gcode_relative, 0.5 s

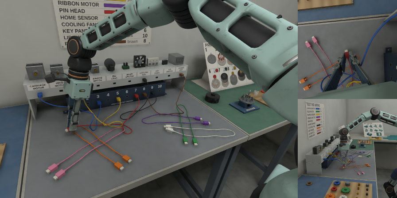R 654 126 851, 1 25 -97, 100 -2 0, 15. Base. Camera 86 258 1263, 66 -58 -49, -63 -77 6

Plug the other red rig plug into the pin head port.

G91 G1 X2.6 Y-48.6 Z82.3 A0.8 B0.2 C-25.5 S0.0
